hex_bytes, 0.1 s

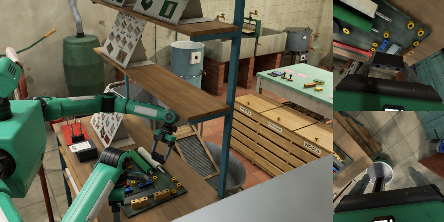R -159 772 810, 0 100 0, 5 0 -100, 110. L -37 920 1367, -31 88 -35, 76 1 -65, 79. Base. Camera 1957, 0 44 90, 100 0 0

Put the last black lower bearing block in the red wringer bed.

7FE7F87FD8008008000007D86C780085C8098A95F3800800800
